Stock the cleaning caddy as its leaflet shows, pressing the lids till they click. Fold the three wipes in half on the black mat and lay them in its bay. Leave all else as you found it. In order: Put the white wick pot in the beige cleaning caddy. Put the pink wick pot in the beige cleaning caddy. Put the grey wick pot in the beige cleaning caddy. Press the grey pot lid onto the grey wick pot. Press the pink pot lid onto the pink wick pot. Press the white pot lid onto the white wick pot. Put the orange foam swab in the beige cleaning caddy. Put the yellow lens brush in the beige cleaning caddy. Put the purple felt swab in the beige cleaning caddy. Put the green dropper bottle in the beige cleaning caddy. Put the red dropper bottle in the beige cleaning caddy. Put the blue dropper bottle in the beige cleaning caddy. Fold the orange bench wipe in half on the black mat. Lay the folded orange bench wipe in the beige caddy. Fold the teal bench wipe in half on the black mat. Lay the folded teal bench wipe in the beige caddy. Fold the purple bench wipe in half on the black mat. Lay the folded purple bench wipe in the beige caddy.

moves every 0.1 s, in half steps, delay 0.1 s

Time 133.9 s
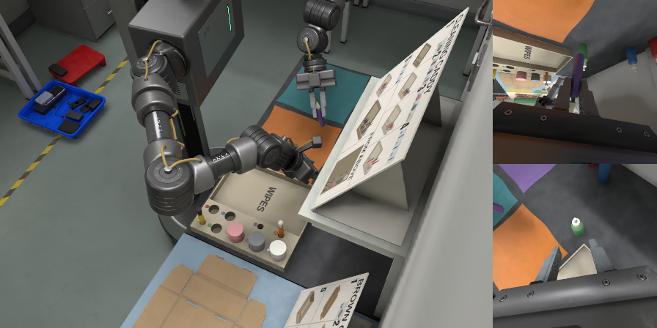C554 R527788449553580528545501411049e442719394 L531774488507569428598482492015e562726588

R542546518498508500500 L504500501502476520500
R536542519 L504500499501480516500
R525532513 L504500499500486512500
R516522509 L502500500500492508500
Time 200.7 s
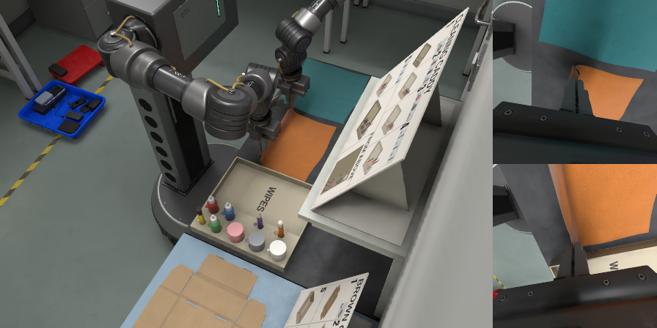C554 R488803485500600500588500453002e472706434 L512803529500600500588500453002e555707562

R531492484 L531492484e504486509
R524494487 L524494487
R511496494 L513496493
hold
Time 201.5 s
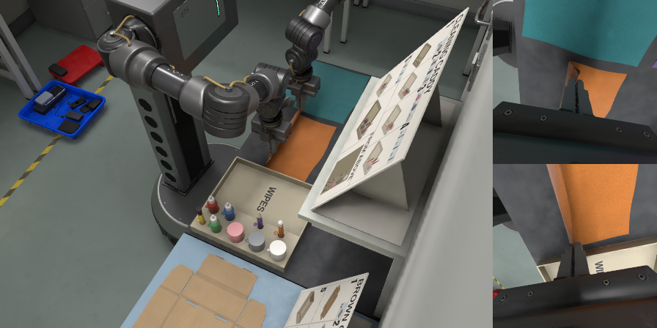C554 R495801481500600500588500453002e471703433 L519801525500600500588500453002e556704565

R518506490 L518508490
R528510484 L528510486
R531510484 L531510484
R531512484 L531512482
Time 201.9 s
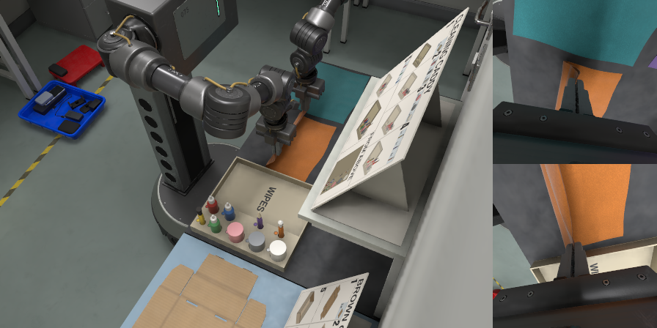C554 R499803479500600500588500453002e471704433 L523803524500600500588500453002e556705565

R531514484 L531514482
R530518484 L528518484
R528522484e508506509 L528520484
R524526485e508510511 L526524487
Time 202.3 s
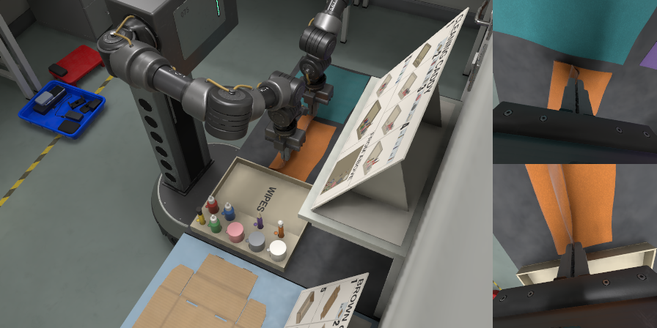C554 R505806475500600500588500453002e472706434 L529806520500600500588500453002e556707566

R524526487e507516505 L524526487
R520528490 L520530490
R518530490 L517530491
R513528491 L513528491
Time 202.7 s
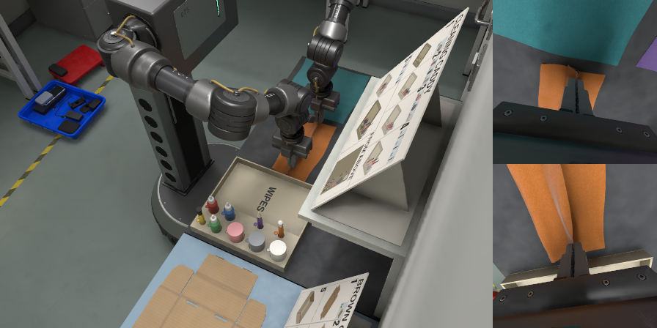C554 R510812473500600500588500453002e474710436 L534812518500600500588500453002e556711565

R511522494 L511524494
R506512497
R502506500 L502504500
hold
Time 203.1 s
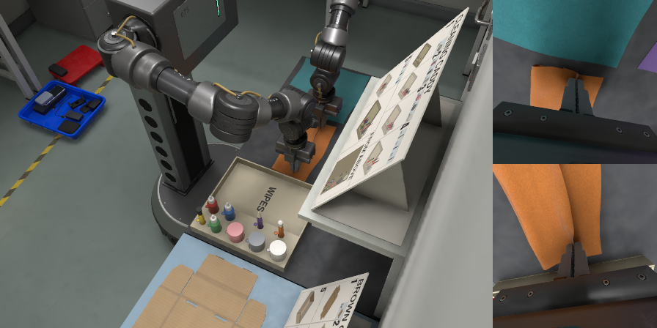C554 R512815472500600500588500453002e474713437 L536815517500600500588500453002e556714564

hold
hold
R500500500500500500510 L502502500500500500510
R500500500500500500507 L502502500500500500507
R502500500 L502502500
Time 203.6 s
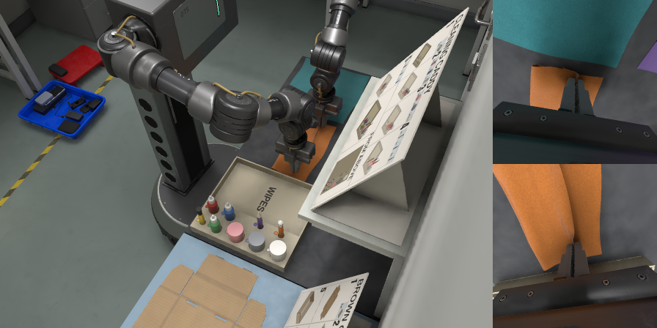C554 R512816472500600500588500453005e474713437 L536816516500600500588500453010e556714564

hold
hold
R500500500500500500497
hold
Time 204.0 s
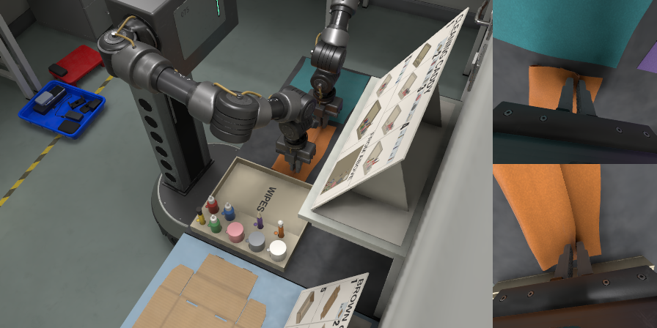C554 R512816472500600500588500453003e474713437 L536816516500600500588500453008e556714564

R500500500500500500506
hold
hold
hold
hold
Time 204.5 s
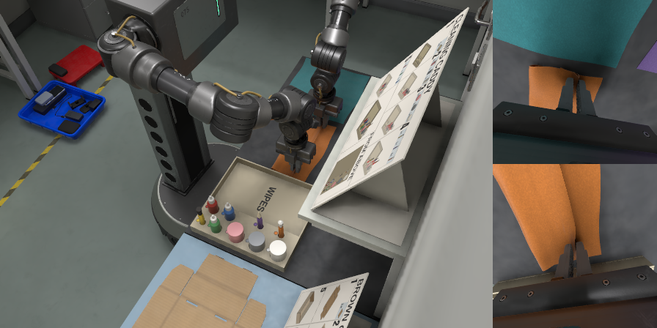C554 R512816472500600500588500453007e474713437 L536816516500600500588500453008e556714564

R500500500500500500507 L502500500500500500506
R504500497 L506500497
R509500494500500500506 L509500494500500500507
R513500493 L511500494
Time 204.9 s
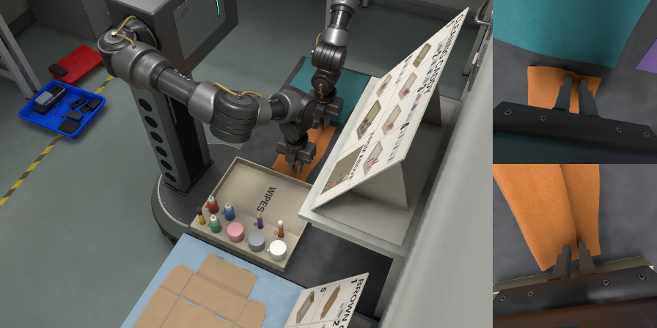C554 R512816471500600500588500453020e474713437 L537816516500600500588500453020e556714564

R515500493500500500504 L515500491500500500504
R517500491 L518500490
R518500490500500500504 L520500490500500500504
R520500488 L520500490e498494498
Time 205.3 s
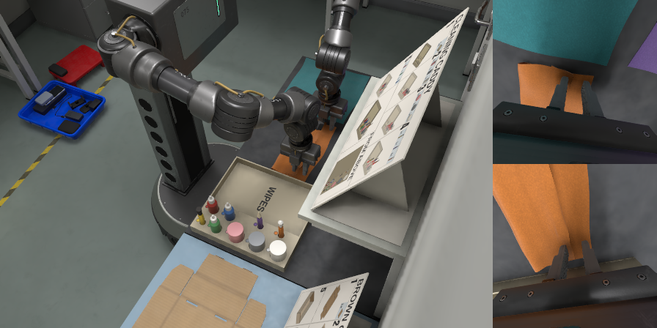C554 R516816470500600500588500453028e475713438 L540816514500600500588500453028e555714564

R520500488500500500504 L520500488498500500504e498494492
R522498488 L522498488
R520496490500500500504 L518496488500500500504
R519492492 L518494490
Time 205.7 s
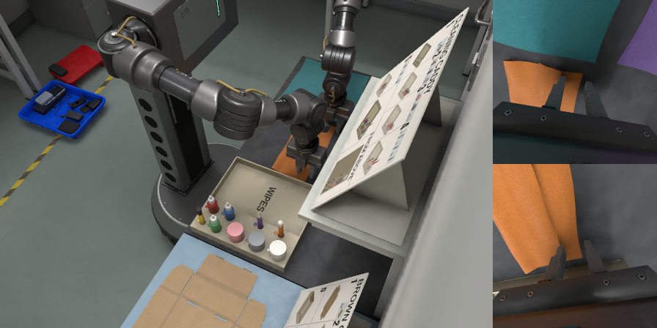C554 R520816467500600500588500453036e476713439 L545816512500600499588500453036e555713563

R515488493500500498504 L515488493500500500504
R511482494 L509482496
R504474497500500500500 L504474497
R496468501 L496468501
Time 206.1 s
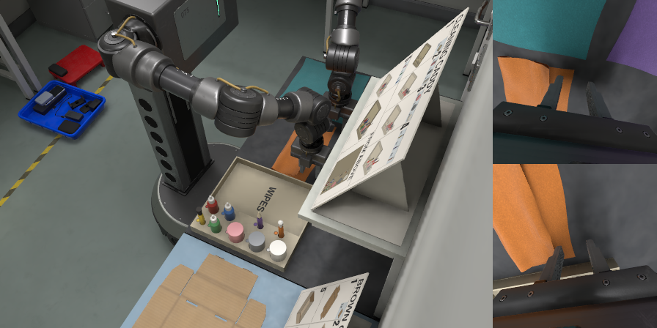C554 R523813466500600500588500453040e477712440 L547813511500600500588500453040e555712562

R489468506 L489466506
R482470510 L480468512
R474472515 L474474515
R467478519 L467480519
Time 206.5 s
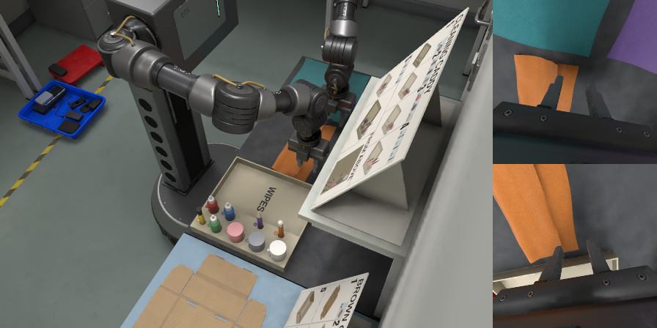C554 R520806467500600500588500453040e476707439 L545806512500600499588500453040e555708564

R461486520 L463488519
R459494520 L461492520
R465498519 L465496519
R470500516 L470498516
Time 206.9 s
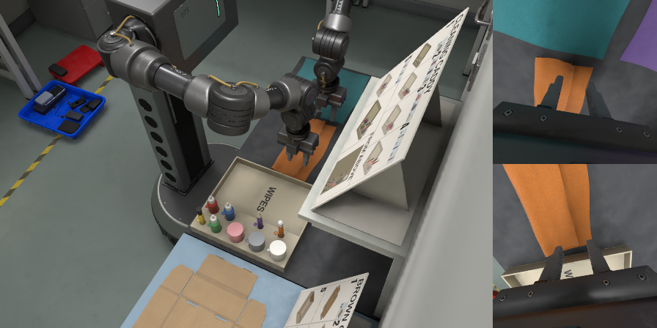C554 R512804471500600500588500453040e473705436 L537804516500600499588500453040e556706566

R482500510 L482500512e500492500
R491500506 L491500506e497494496
L498500500
R500500500
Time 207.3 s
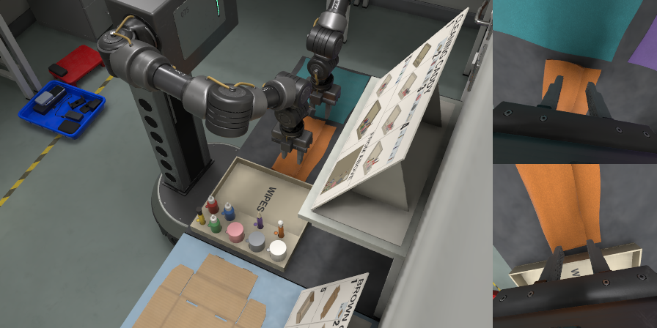C554 R509804473500600500588500453040e473705435 L534804518500600499588500453040e556705566

hold
R500500500 L498500500
R493504503500500498500 L491504504500500498500
R483510509499500496496 L481510506499500496496
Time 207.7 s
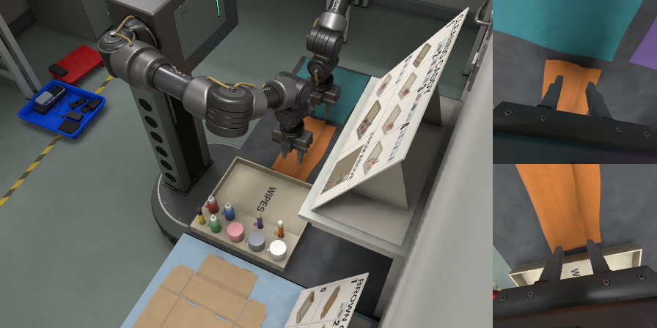C554 R509804473500600500588500453040e473705435 L534804518500600499588500453040e556705566

R472516516497500496500 L469516510497500496500
R465522519497500494494 L462522514497500494494
R461526522497500494500 L458526516497500494500
R463528521497500494500 L460526516497500494500
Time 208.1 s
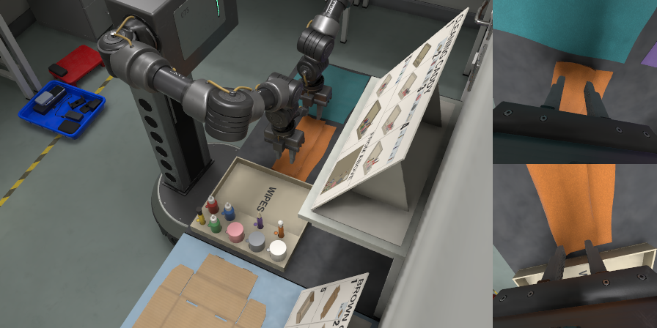C554 R503808476504600498588496453034e472708434 L527808520503600498588496453034e556708565

R472526516 L470526512
R480526512 L477526508
R487524509 L485524507
R489522506 L489524506
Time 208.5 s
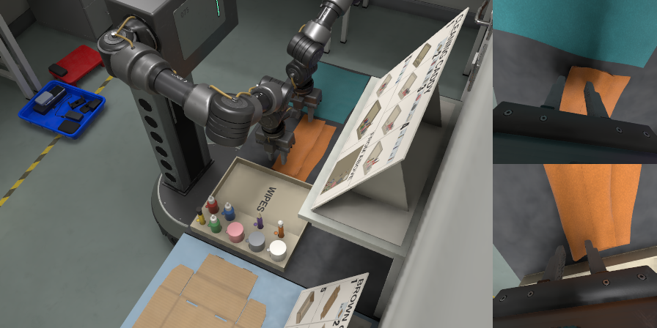C554 R498813479505600497588494453034e472712434 L521813522505600497588494453034e555713562

R493518503e503508504 L494518503
R496514501 L496512503
R502508500 L498510502
R500508500 L500508500
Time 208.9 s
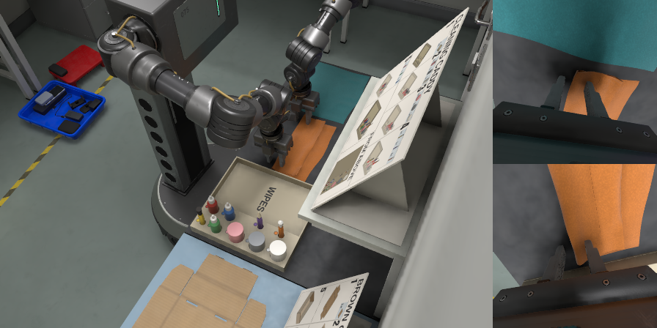C554 R497817480505600497588494453034e473715435 L520817523505600497588494453034e554716562

L502504500
hold
L500502500
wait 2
R502502500500500500496 L502502500500500500496
R504502497500500500492 L504502497500500500492
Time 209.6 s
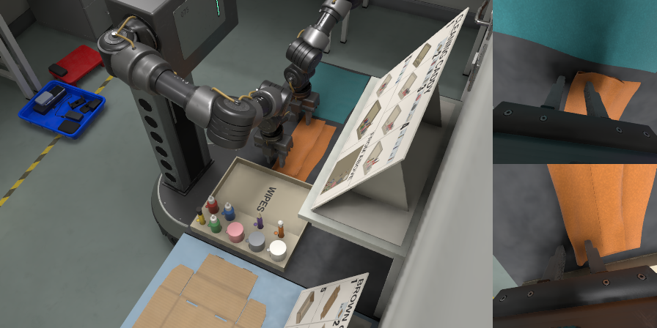C554 R497817480505600497588494453034e473716435 L520817523505600497588494453034e554717562

R506500497 L506502497
R506500497500500500496 L507502497500500498488
R506500497 L506500497
R504500497500500500496 L504500497500500500496
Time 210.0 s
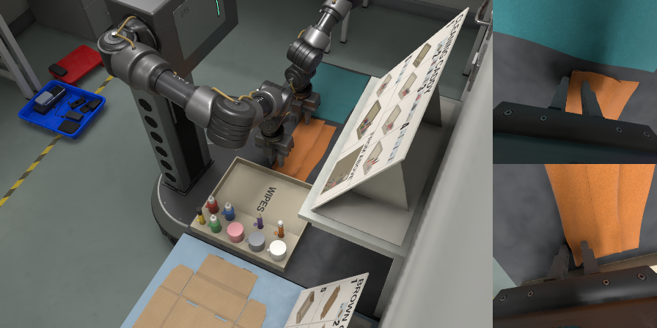C554 R498817479505600497588494453022e473715435 L521817522505600497588494453022e554717562

R506500497 L506502497
R506500497500500500495 L506502497500500500496
R506500499
R504502499500500500497 L506502497500500500496
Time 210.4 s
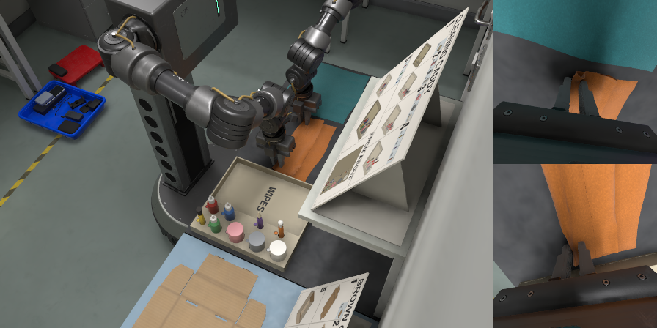C554 R499817479505600497588494453013e473715435 L522817522505600497588494453014e554717562

R504500497
R504500497500500500497 L506502499500500500497
R506500497 L506502499
R506502497500500500495 L506502499500500500495
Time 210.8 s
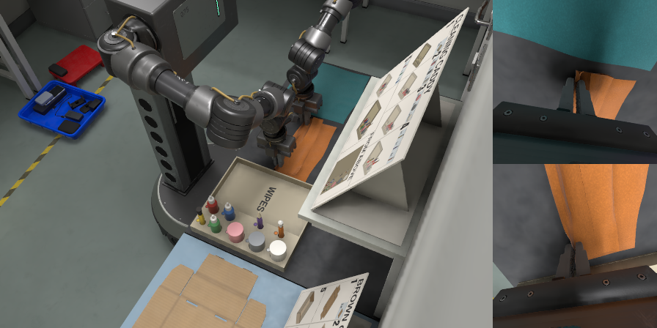C554 R499817479505600497588494453005e473715435 L523817521506600497588494453006e554717562

hold
R504502497 L504500499
hold
hold
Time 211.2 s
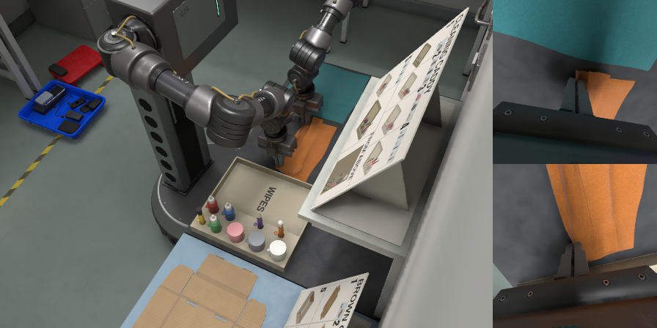C554 R500817479505600497588494453002e473715435 L523817521505600497588494453002e554717562

hold
hold
R501494496500500502500 L502492500500500502500
R503482495 L504480499503500504500
R505470495503500504500 L506468499503500506500e502466502
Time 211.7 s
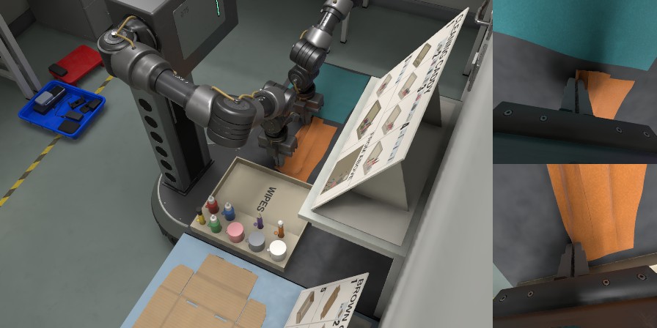C554 R500816478505600497588494453002e473715435 L524817521505600497588494453002e555717563

R505464495503500506500 L506462499503500506500e505462503
R507460493503500506500 L507458497503500506500
R509458492501500506500 L509460496
R513458491501500504500 L515460493503500504500
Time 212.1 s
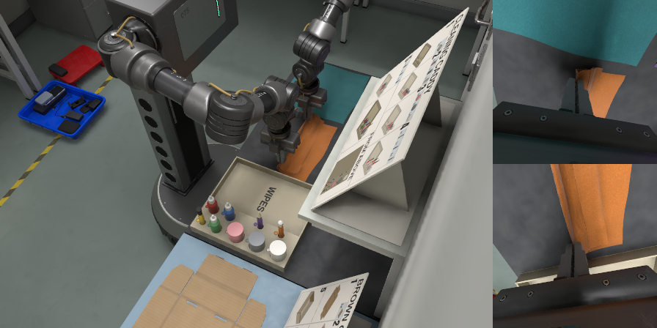C554 R501810477502600499588498453002e472709434 L525809521501600499588498453002e555710564

R517460491 L517460493
R518460488 L519460492
R518460488 L519460492
R518460488 L520460490
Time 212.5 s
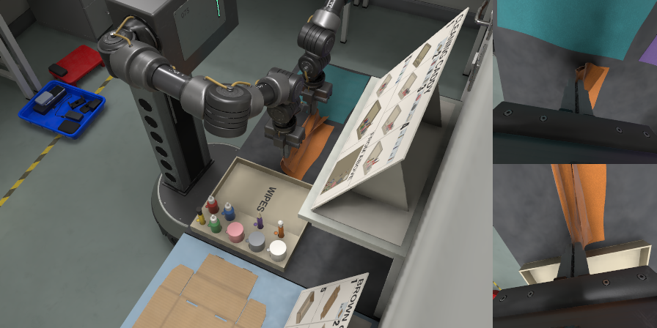C554 R505801476500600500588500453002e471703434 L528801519500600499588500453002e556704565

R520462488 L522462490
R522464488 L522464490
R522466488 L524466489
R524470485 L524470489
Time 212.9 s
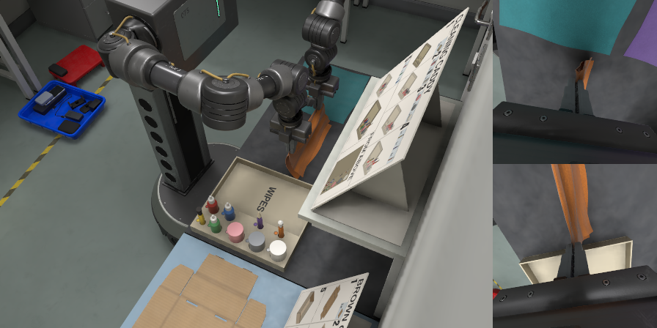C554 R509793473500600500588500453002e471697434 L532793517499600499588500453002e556698567

R524470485 L524470489
R520476488 L522474490
R515480491 L517482493
R507490495 L509490496
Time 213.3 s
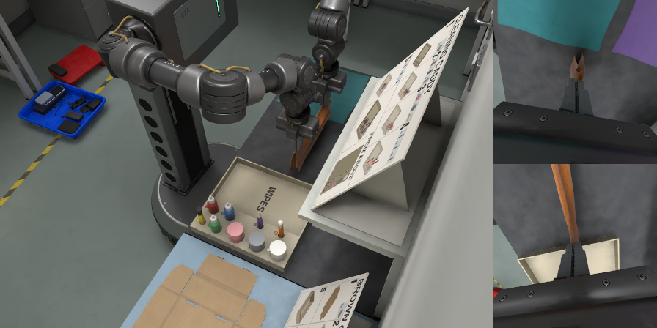C554 R514787471500600500588500453002e471693435 L537787514499600499588500453002e555694567

R502496498
hold
hold
R500502498
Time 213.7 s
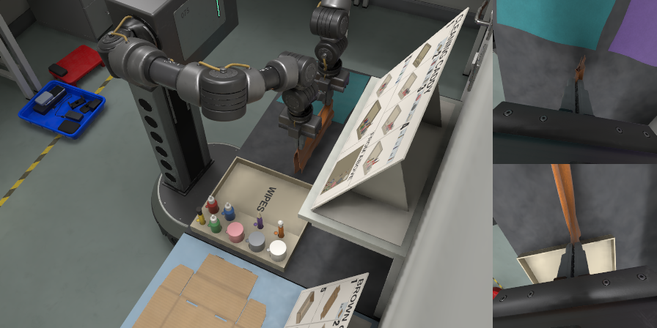C554 R515785470500600500588500453002e471692435 L538786514499600500588500453002e555693567

hold
hold
hold
hold
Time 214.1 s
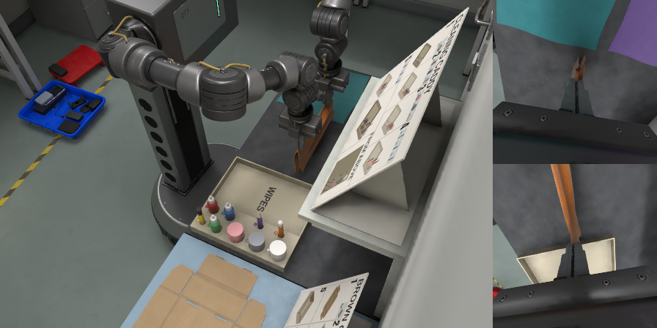C554 R515786470500600500588500453002e471692435 L538786514500600500588500453002e555693567

hold
hold
hold
hold
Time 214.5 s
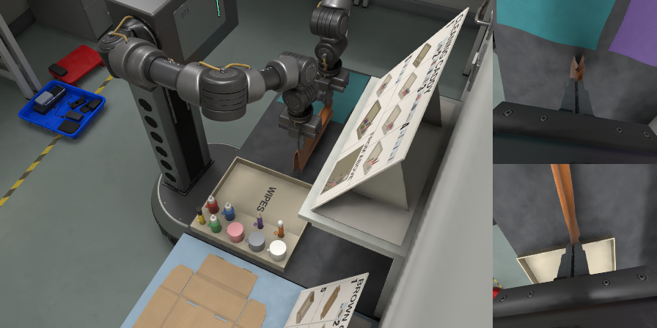C554 R515786470500600500588500453002e471692435 L538786514500600500588500453002e555693567

hold
hold
hold
hold
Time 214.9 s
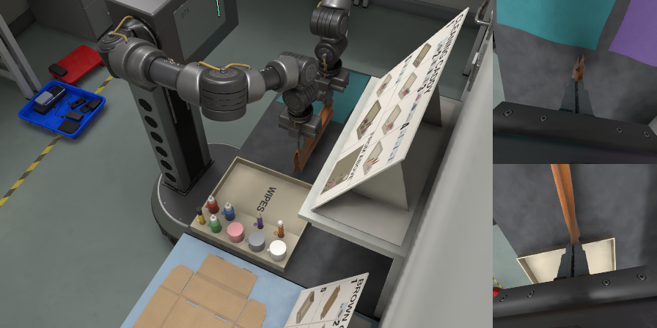C554 R515786470500600500588500453002e471692435 L538786514500600500588500453002e555693567

hold
hold
hold
hold
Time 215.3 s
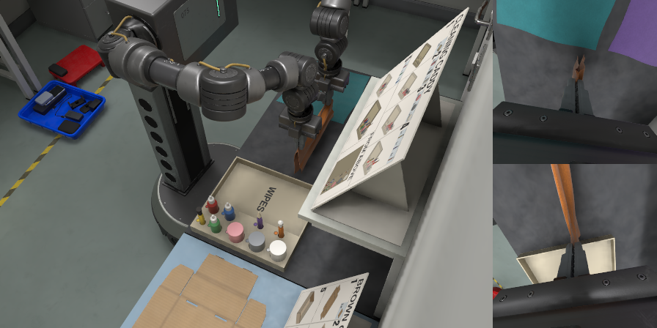C554 R515786470500600500588500453002e471692435 L538786514500600500588500453002e555693567

hold
hold
hold
hold
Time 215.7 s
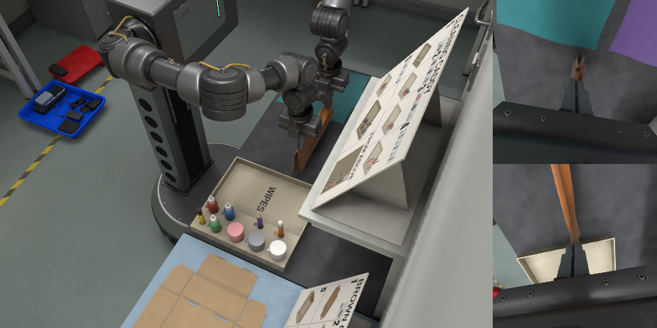C554 R515786470500600500588500453002e471692435 L538786514500600500588500453002e555693567

hold
hold
hold
R494510501 L496510503
R491520504 L491518506
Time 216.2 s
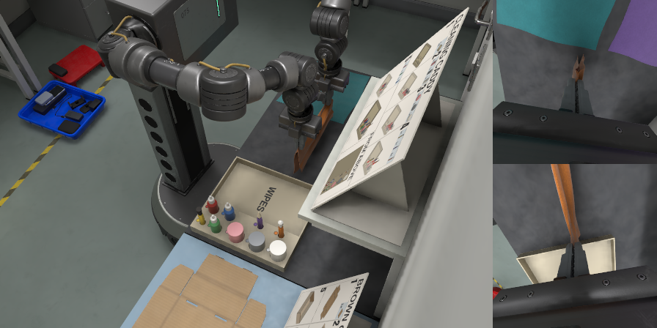C554 R515786470500600500588500453002e471692435 L538786514500600500588500453002e555693567

R485528507 L485526509500500498500
R479530508500500498500e501514496 L482530512e502516498
R474534511497500496500 L476534515499500496500e501516494
R470536514497500496500 L472536516497500494500
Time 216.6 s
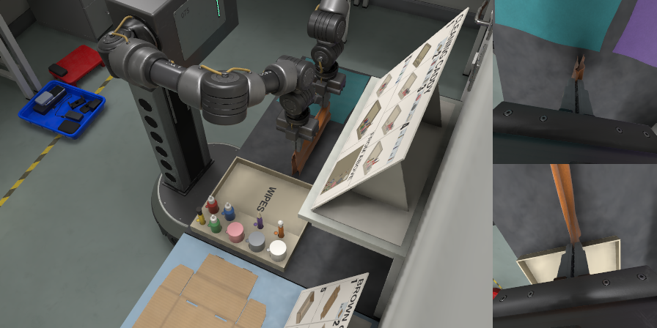C554 R512790472501600500588499453002e471695435 L536790515500600499588499453002e556696567

R469538516497500496500 L470536516497500494500
R470536514497500494500 L471536518497500494500
R470536514497500494500 L471536518499500494500
R470536514497500494500 L471536518499500494500
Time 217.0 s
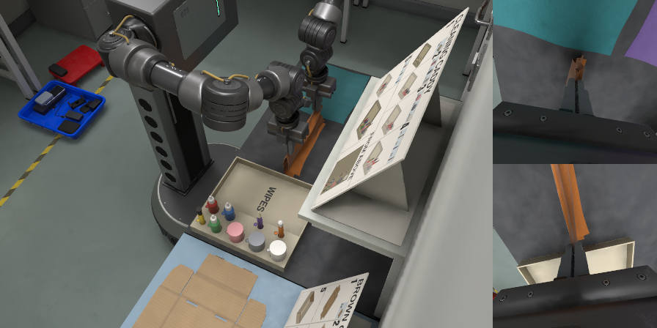C554 R507797475504600498588495453002e471700434 L530797518504600497588495453002e556700566

R469536516497500494500 L470534516499500494500
R469534516497500494500 L471534518497500494500
R469532516497500494500 L471534518497500494500
R470532514497500496500 L470532516497500494500
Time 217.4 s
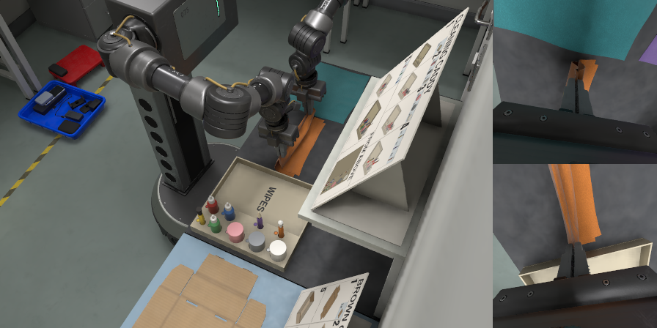C554 R501804478508600496588491453002e471705433 L524804521508600496588491454002e555706563

R470530514495500495500 L470530516497500494500
R470530514 L470530516497500494500
R470530514497500494500 L471530518499500494500
R472530516497500494500 L473530517499500494500e482520471
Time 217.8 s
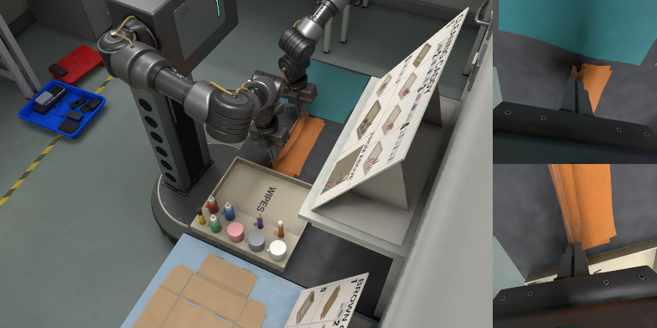C554 R495810481512599494588487454002e473710435 L519810524511599493588487454002e553712560

R476526513497500494500 L476526515497500494500e485518476
R480520510 L480520510e489520484
R487512505 L487512507500500498500
hold
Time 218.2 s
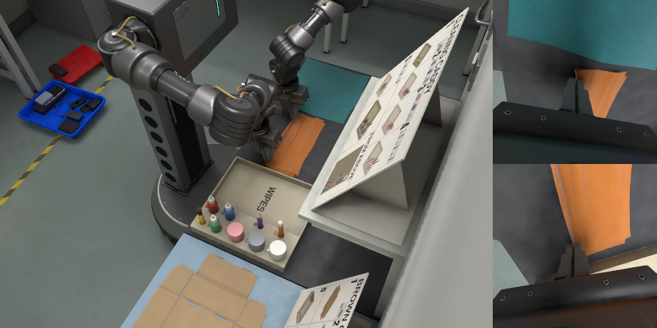C554 R491815483515599492587483454002e474716436 L514815526514599491587483454002e551716556

hold
R500502500
hold
R498500500500500498510 L500500502500500498510
